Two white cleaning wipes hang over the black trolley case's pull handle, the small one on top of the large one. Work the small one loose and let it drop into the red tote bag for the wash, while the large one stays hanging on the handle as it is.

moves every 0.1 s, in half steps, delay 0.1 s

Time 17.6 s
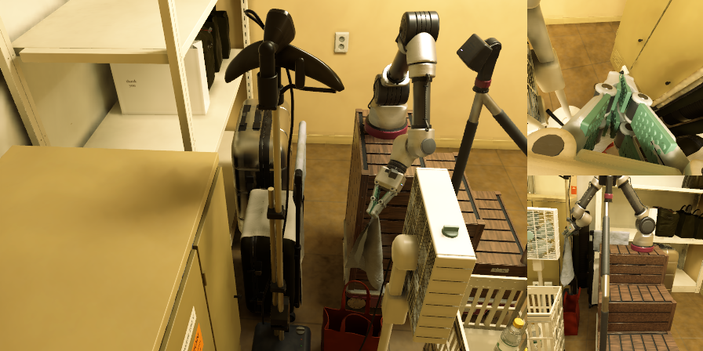C538 R581757528448560440424500565001

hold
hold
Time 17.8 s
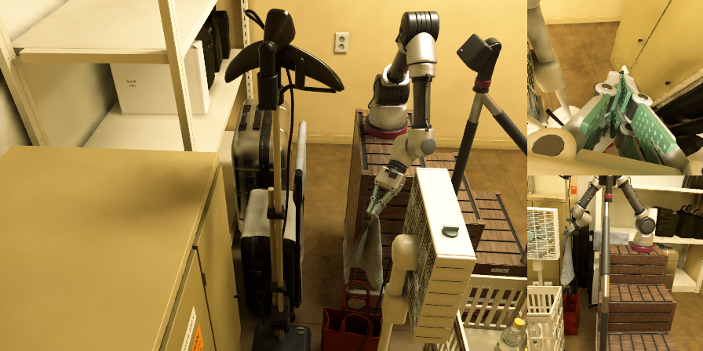C538 R581757528448560440424500565001

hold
R502522503500504500500
R501548504502508499500
R500572503502510499500
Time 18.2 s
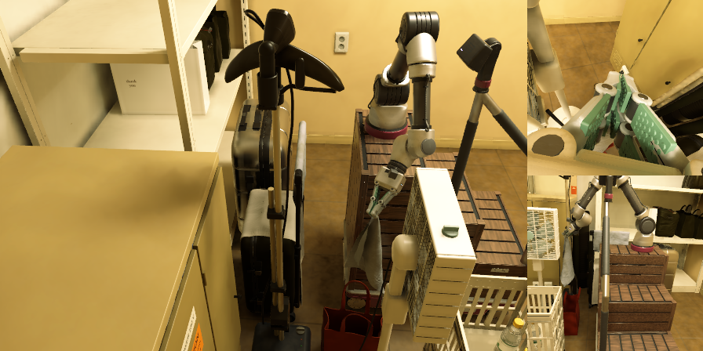C538 R581761528447561441425500567001

R502580503503510498500
R502584503503510498500
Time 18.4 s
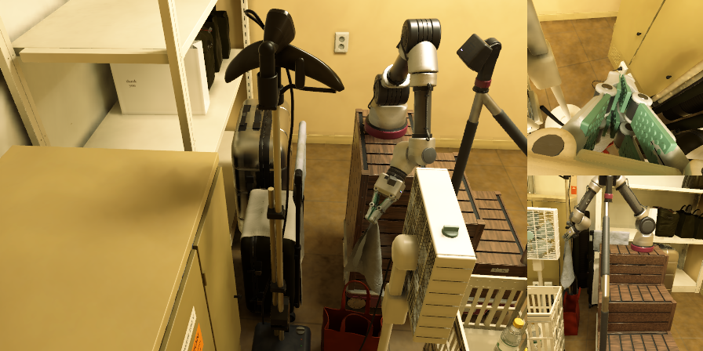C538 R581766528446561443427500569001

R504584505502508496500
R502584506500508497500
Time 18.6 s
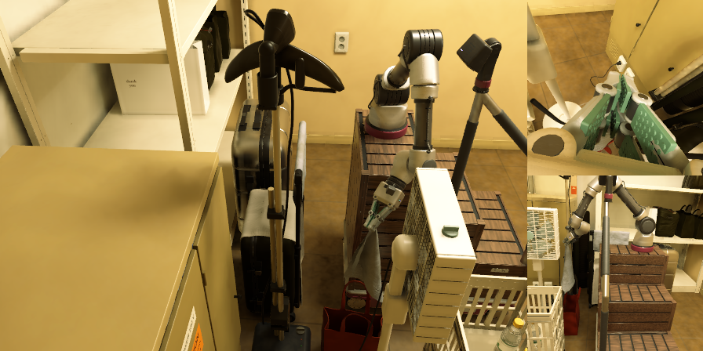C538 R581778529444563446431500572001

R502582506502508499500
R502580503503508498500
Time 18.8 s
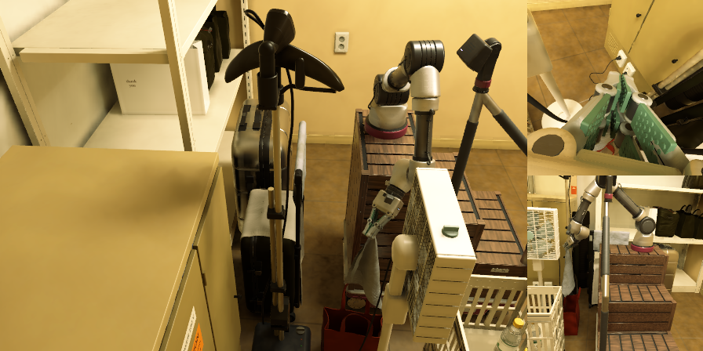C538 R581785529443563447432500573001

R502580503502508496500
R502580503502508496500
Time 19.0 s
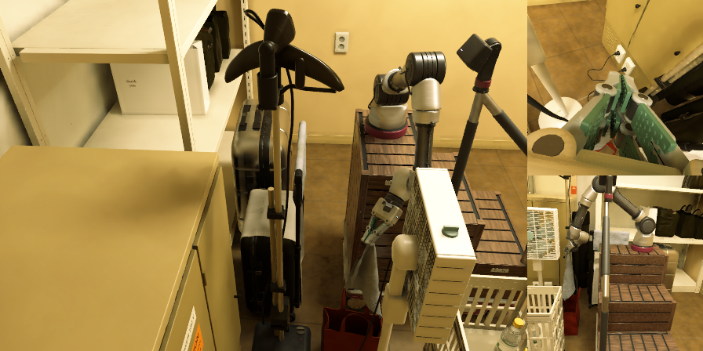C538 R581794529442564450434500575001

R502582503502506499500
R501584502502504499500
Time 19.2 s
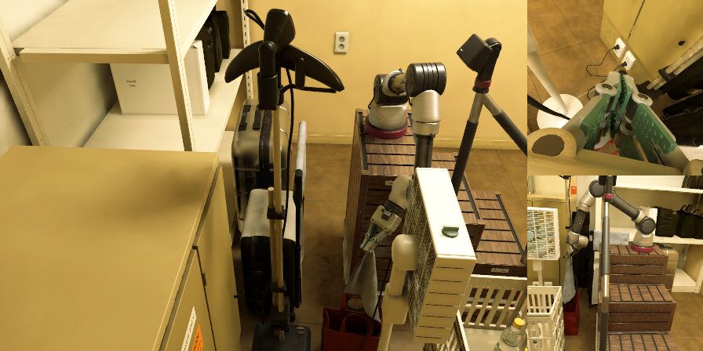C538 R581803529442566452437500577001

R502588503
R502594503500500497500
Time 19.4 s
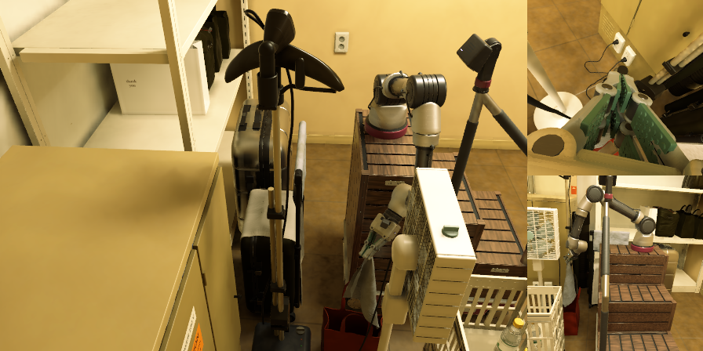C538 R580815529441566454438499579001

R502596503
R501598502502498499500
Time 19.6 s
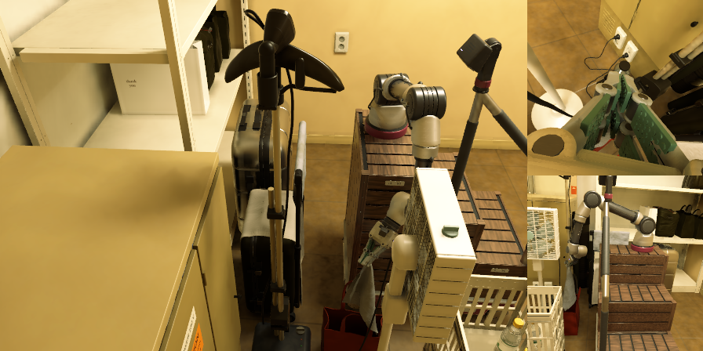C538 R581822529441567454438499579001

R503598500
R501598502503498500500
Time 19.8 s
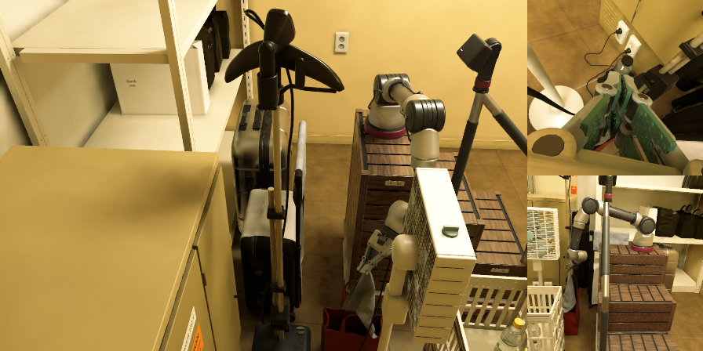C538 R581833529442567454438499578001

R501598502502498499500
R502596503502498499500
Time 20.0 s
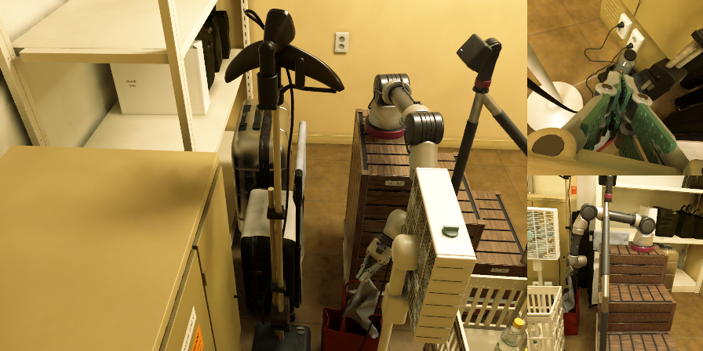C538 R580847529442568455438498578001

R504588502
R503568500
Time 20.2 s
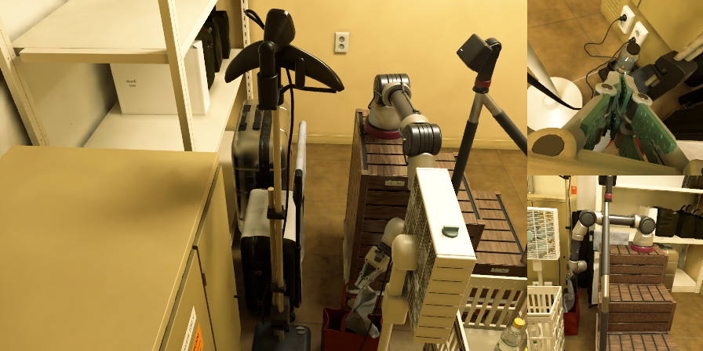C538 R580855529442568455437498578001

R503546500
R501522502
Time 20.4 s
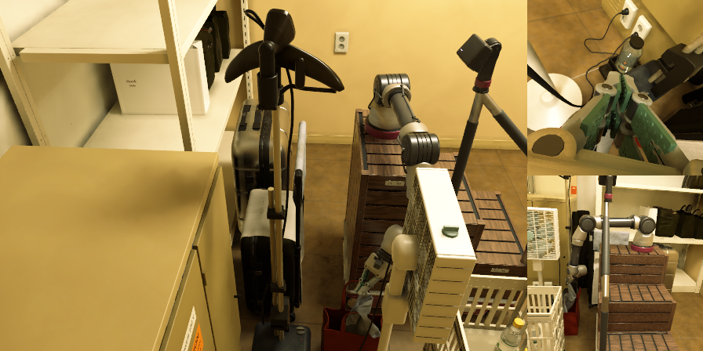C538 R581864529442568455437498578001

hold
hold
